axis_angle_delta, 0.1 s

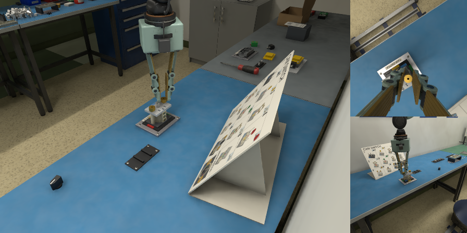R 728 458 104, 0 0 -100, 94 34 0, 20. Base. Camera 865 -277 553, -10 80 -59, 99 12 -1

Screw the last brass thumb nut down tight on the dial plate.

position: 0.3 0.0 -0.1; rotation: 0.03 -0.02 -1.00 20.0; gripper: 1.5
base: 0.0 0.0 0.0
